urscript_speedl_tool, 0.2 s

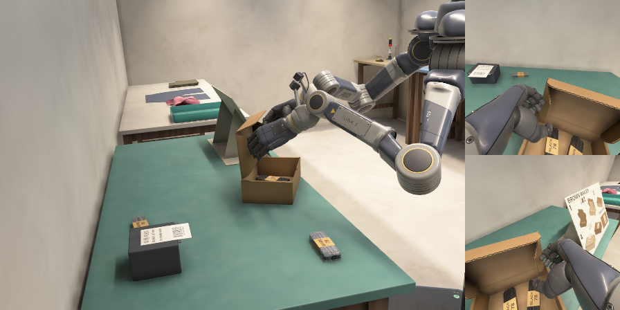R 107 361 1375, -50 76 -42, -64 0 77, 36, tips 15 22 124, 22 76 124, 4 71 126, -12 70 121, -27 72 109. L 63 361 1206, -24 71 66, 94 -1 34, 36, tips 15 -22 125, 21 -77 124, 4 -70 125, -12 -70 121, -27 -73 109. Base. Camera 533, -2 30 95, 100 7 0

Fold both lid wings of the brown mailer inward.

speedl(in_tool([-0.093, 0.082, -0.098, 0.67, 0.00, -0.62]), a=5) # right
rq_move(163) # right
set_thumb([0.000, 0.000, 0.000]) # right
set_index([-0.004, -0.011, 0.002]) # right
set_middle([0.000, 0.000, 0.000]) # right
set_ring([0.000, 0.000, 0.000]) # right
set_little([0.000, 0.000, 0.000]) # right
speedl(in_tool([-0.088, -0.081, -0.101, -0.73, -0.01, 0.60]), a=5) # left
rq_move(167) # left
set_thumb([0.000, 0.000, 0.000]) # left
set_index([0.001, 0.015, 0.001]) # left
set_middle([0.000, 0.000, 0.000]) # left
set_ring([0.000, 0.000, 0.000]) # left
set_little([0.000, 0.000, 0.000]) # left
set_base([0.000, 0.000, 0.00])
